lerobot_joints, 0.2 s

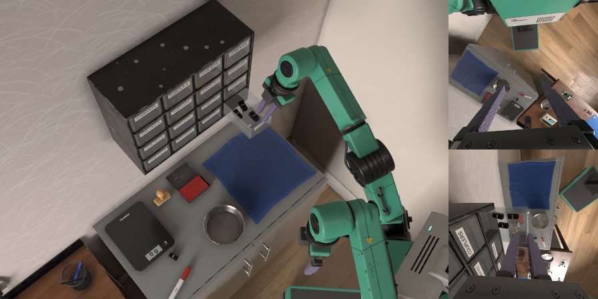R joints 156 11 117 49 31 101 89, 440 -446 523, 26 0 -97, -60 79 -16, 17. L joints 153 -3 -92 57 150 -115 74, 326 -62 532, 0 0 -100, 0 100 0, 80. Torso joints 776. Camera 522 219 1551, 2 -47 -88, -100 -6 1
{"right_j1.pos": 155.5, "right_j2.pos": 10.6, "right_j3.pos": 116.9, "right_j4.pos": 48.5, "right_j5.pos": 30.7, "right_j6.pos": 100.9, "right_j7.pos": 89.4, "right_grip.pos": 21, "left_j1.pos": 152.6, "left_j2.pos": -3.1, "left_j3.pos": -91.9, "left_j4.pos": 57.2, "left_j5.pos": 149.5, "left_j6.pos": -115.3, "left_j7.pos": 73.7, "left_grip.pos": 100, "t1.pos": 775.7}

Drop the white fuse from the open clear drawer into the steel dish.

{"right_j1.pos": 153.7, "right_j2.pos": 13.5, "right_j3.pos": 118.4, "right_j4.pos": 44.6, "right_j5.pos": 32.7, "right_j6.pos": 100.1, "right_j7.pos": 85.4, "right_grip.pos": 21, "left_j1.pos": 152.6, "left_j2.pos": -3.0, "left_j3.pos": -91.9, "left_j4.pos": 57.2, "left_j5.pos": 149.5, "left_j6.pos": -115.3, "left_j7.pos": 73.7, "left_grip.pos": 100, "t1.pos": 775.7}
